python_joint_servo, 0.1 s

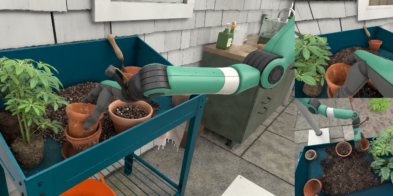R joints -67 36 58 -49 -71 119, 536 653 927, 37 49 -79, 83 -55 5, 103, tips 25 -2 154, 32 127 154, 6 117 155. Camera -1 1002 1300, 59 -68 -44, -72 -68 9
arm.servo_j([-1.163, 0.632, 1.016, -0.848, -1.243, 2.078])
arm.gripper.move(0.103)
arm.move_thumb(0.025, -0.002, 0.154)
arm.move_index(0.032, 0.127, 0.154)
arm.move_middle(0.006, 0.117, 0.155)

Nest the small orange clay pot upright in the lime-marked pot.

arm.servo_j([-1.162, 0.648, 0.937, -0.834, -1.207, 2.108])
arm.gripper.move(0.086)
arm.move_thumb(0.022, 0.021, 0.156)
arm.move_index(0.030, 0.110, 0.159)
arm.move_middle(0.006, 0.107, 0.155)
